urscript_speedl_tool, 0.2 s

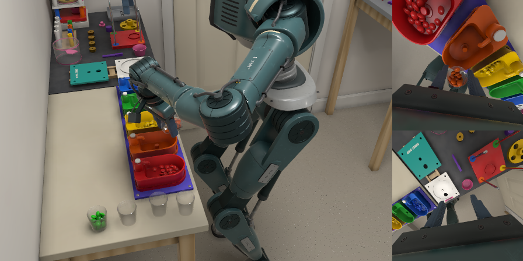R -235 592 1419, 0 100 0, 7 0 100, 60. L -80 726 911, 20 96 19, -69 0 73, 44. Base. Camera 801, 0 63 78, 100 0 0

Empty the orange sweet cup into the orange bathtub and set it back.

speedl(in_tool([0.000, 0.000, 0.000, 0.00, 0.00, 0.00]), a=5) # right
rq_move(116) # right
speedl(in_tool([0.008, 0.004, 0.014, -0.02, -0.64, 0.01]), a=5) # left
rq_move(159) # left
set_base([0.000, 0.000, 0.00])
